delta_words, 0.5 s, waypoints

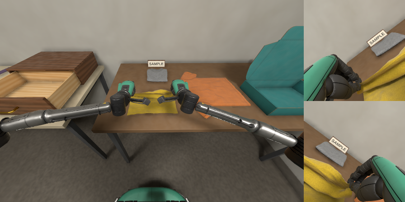R 123 379 449, 0 84 54, 0 -54 84, 0, tips 15 47 122, 22 53 126, 5 52 125, -13 47 122, -28 49 109. L -109 380 441, -1 84 55, 0 55 -84, 0, tips 15 -42 125, 22 -53 126, 3 -48 124, -12 -47 122, -27 -49 110. Base. Head 0 36. Camera 452, 0 71 70, 100 0 0

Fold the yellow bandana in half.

R down 11 near 20 tipaway 2t505528484i497479490m500491495r500500500l500500500 L down 11 near 20 tipaway 2t505461477i496525488m502507496r500500500l500500500 B500500500
